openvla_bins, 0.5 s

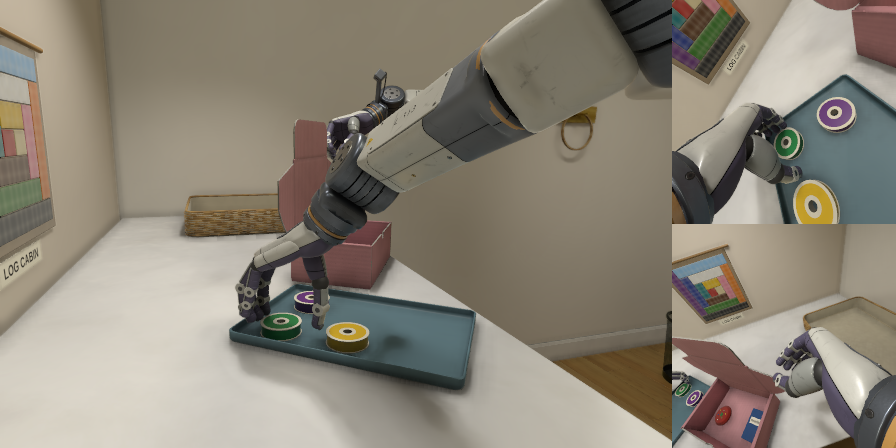R 2 -185 1026, -21 78 -59, -96 -7 26, 12, tips 15 34 124, 21 60 126, 4 60 126, -12 60 122, -27 62 109. L -63 120 571, -3 98 21, 93 11 -36, 67, tips 15 -6 125, 21 -88 125, 4 -88 125, -13 -89 122, -27 -89 109. Base. Camera 265, 1 -98 -20

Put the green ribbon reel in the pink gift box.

128 128 128 128 128 128 31 128 128 128 128 128 128 128 128 128 128 128 128 128 128 128 120 134 133 128 128 128 179 128 128 128 128 128 128 128 128 128 128 128 128 128 128 128 128 128 128
